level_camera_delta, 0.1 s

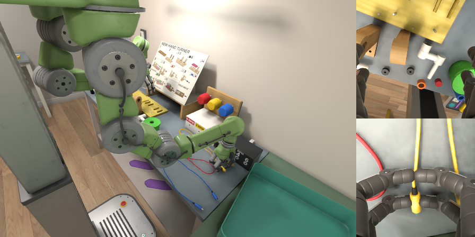R 252 639 541, 0 100 0, 90 0 43, 0, tips 18 -7 129, 18 6 130, -18 11 129, -18 -12 129. L -190 448 966, 0 100 0, 88 0 -47, 126, tips 18 74 147, 18 -74 147, -18 -74 147, -18 74 147. Base. Camera 635, 4 56 83, 100 -7 0

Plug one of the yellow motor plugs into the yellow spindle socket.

R499497499500500500500t500519485i500471474m500472478r500528478 L500500500
